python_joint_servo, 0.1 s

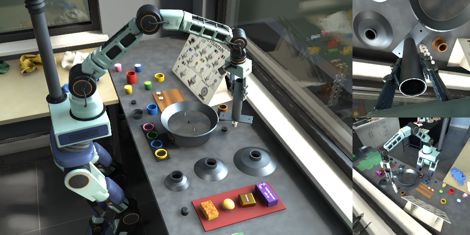R joints 10 44 -8 67 13 62 -44, 670 -132 1015, 16 6 -99, -40 91 -1, 41. Torso joints 372. Base. Camera -76 -1336 1971, 28 74 -62, 94 -35 0
arm.servo_j([0.168, 0.767, -0.143, 1.169, 0.230, 1.082, -0.776])
arm.gripper.move(0.041)
torso.move(0.372)
base.move(0.000, 0.000, 0.000)

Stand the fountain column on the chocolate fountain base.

arm.servo_j([0.076, 0.592, -0.214, 1.402, 0.225, 1.007, -0.532])
arm.gripper.move(0.001)
